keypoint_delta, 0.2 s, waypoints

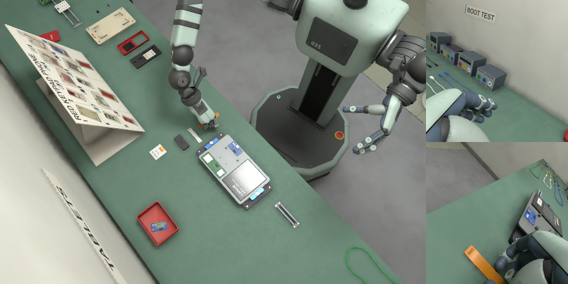R -39 1074 538, 7 100 7, 63 1 -77, 7, tips 15 25 90, 15 54 91, 5 36 60, -8 34 54. L 307 752 352, -87 48 -7, -14 -11 98, 81, tips 13 10 103, 18 -89 104, 3 -89 105, -11 -90 102. Base. Camera 1911, -2 92 39, 100 2 0

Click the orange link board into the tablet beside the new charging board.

R500501500504499495496499505t500505501i501495501m500500503r500500501 L500500500 B500500500
